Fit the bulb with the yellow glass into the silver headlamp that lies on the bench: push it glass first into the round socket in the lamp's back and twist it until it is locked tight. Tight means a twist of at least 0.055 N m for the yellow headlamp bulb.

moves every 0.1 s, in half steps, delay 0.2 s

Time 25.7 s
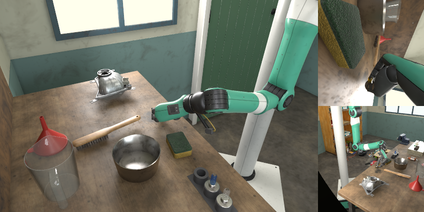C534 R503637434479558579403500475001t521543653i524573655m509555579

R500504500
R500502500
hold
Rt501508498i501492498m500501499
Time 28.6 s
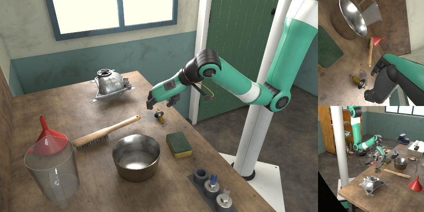C534 R502627438489590543403500474034t521521653i521595655m509554592

R491494530444502486500
R492500531446500485500
R492502531447500486500
R494506530444500486500
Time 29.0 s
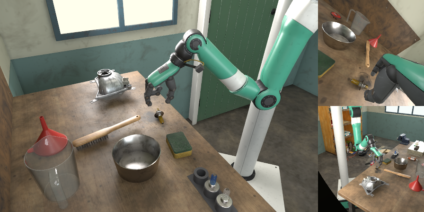C534 R501626443500600502403500474034t521521653i521595655m509554592

R494512530444500486500
R495514531447500486500
R495518531447500486500
R494522530444502486500
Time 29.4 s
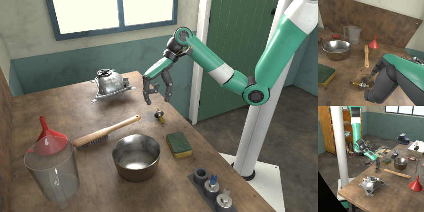C534 R500628448511592461403500474034t521521653i521595655m509554592

R495522528446502485500
R496522524452500487500
R496520521457500490500
R499514516469500492500
